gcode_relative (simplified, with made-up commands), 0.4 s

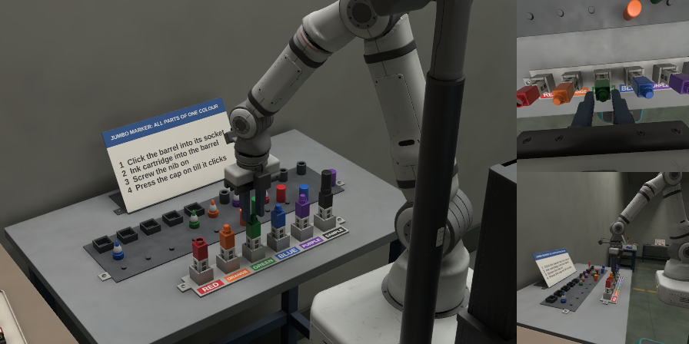R 418 165 114, 0 0 -100, 8 -100 0, 26. Base. Camera -820 907 1036, 74 -45 -49, -52 -85 -1

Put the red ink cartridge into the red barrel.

G91 G1 X10.1 Y-7.8 Z28.5
